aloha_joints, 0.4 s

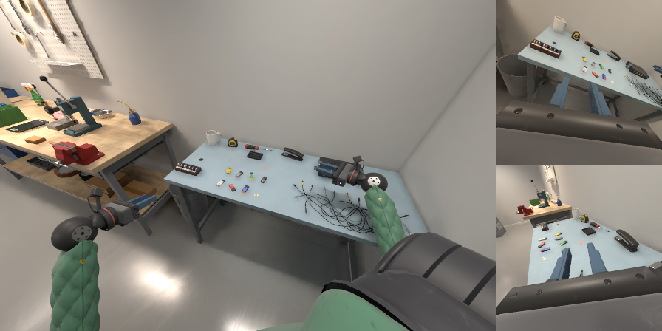R joints -18 25 45 121 -89 58 -52, 543 -604 185, 91 38 -15, 40 -91 9, 31. L joints 6 14 -2 130 -124 71 -14, 665 133 195, 60 -73 -32, -71 -67 22, 37. Torso joints 761. Camera 134 -38 682, 71 -32 -62, -41 -91 0
[0.102, 0.239, -0.031, 2.269, -2.160, 1.231, -0.246, 0.33, -0.320, 0.430, 0.783, 2.120, -1.547, 1.009, -0.909, 0.29, 0.761]

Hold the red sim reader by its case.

[0.212, 0.183, -0.215, 2.274, -2.495, 1.473, 0.041, 0.33, -0.221, 0.566, 0.585, 2.044, -1.492, 1.131, -0.996, 0.28, 0.761]
